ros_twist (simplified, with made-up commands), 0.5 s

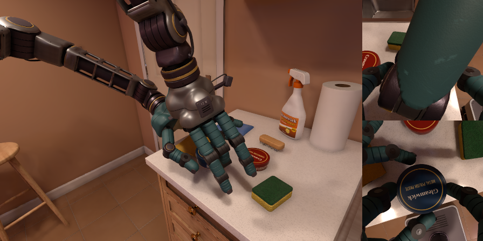R 711 -64 118, 28 -9 -96, -31 -95 0, 86, tips 0 -60 231, 37 124 232, 0 53 234, -37 125 232. L 714 -46 95, -1 -91 -41, -100 0 1, 103, tips 0 67 232, 37 -164 206, 0 -64 235, -37 -164 206. Camera 355 -381 451, 56 70 -43, 75 -66 -9

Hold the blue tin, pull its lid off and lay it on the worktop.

right_twist: {linear: {x: 0.000, y: -0.001, z: -0.001}, angular: {x: 0.00, y: 0.00, z: 0.00}}
right_gripper: {position: 0.071}
right_thumb: {thumb_x: 0.000, thumb_y: 0.000, thumb_z: 0.000}
right_index: {index_x: 0.000, index_y: 0.000, index_z: 0.000}
right_middle: {middle_x: 0.000, middle_y: 0.000, middle_z: 0.000}
right_ring: {ring_x: 0.000, ring_y: 0.000, ring_z: 0.000}
left_twist: {linear: {x: 0.000, y: -0.009, z: -0.001}, angular: {x: 0.00, y: 0.00, z: 0.00}}
left_gripper: {position: 0.096}
left_thumb: {thumb_x: 0.000, thumb_y: -0.009, thumb_z: 0.000}
left_index: {index_x: 0.000, index_y: 0.000, index_z: 0.000}
left_middle: {middle_x: 0.000, middle_y: 0.009, middle_z: 0.000}
left_ring: {ring_x: 0.000, ring_y: 0.000, ring_z: 0.000}
